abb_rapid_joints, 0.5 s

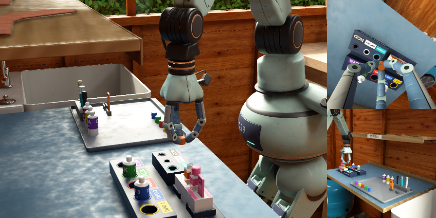R joints -37 28 98 -5 48 -51, 400 314 123, 0 1 -100, -2 100 1, 14, tips 0 -15 146, 12 7 146, -14 8 146. Torso joints 286. Base. Camera 718 1226 512, -27 -91 -32, -96 29 -1
MoveAbsJ [-37.3,27.9,97.5,-5.0,48.5,-50.8], vmax, fine, tool0;
g_MoveTo 13.5;
Set_thumb [0.0,-14.5,145.8];
Set_index [12.3,6.9,145.9];
Set_middle [-13.7,7.6,145.9];
Set_torso [286.5];
Set_base [0.0,0.0,0.0];

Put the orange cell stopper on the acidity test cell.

MoveAbsJ [-42.9,35.8,84.2,-4.8,53.5,-45.7], vmax, fine, tool0;
g_MoveTo 0.0;
Set_thumb [0.0,-7.5,142.8];
Set_index [3.3,1.9,141.9];
Set_middle [-4.7,1.6,140.9];
Set_base [-0.2,-0.1,0.0];
